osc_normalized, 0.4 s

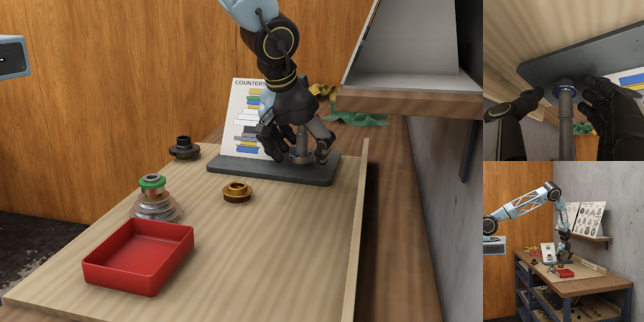R 693 448 63, 9 45 -89, -96 26 4, 72, tips 0 -49 176, 30 42 179, 0 47 179, -30 41 178. Camera 959 -362 373, -42 83 -37, 90 45 -2

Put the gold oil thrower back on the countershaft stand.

[0.001, -0.024, 0.042, 0.000, 0.000, 0.000, 0.06, 0.000, 0.000, 0.000, 0.000, 0.018, -0.006, 0.000, 0.000, 0.000, 0.000, 0.028, 0.002]
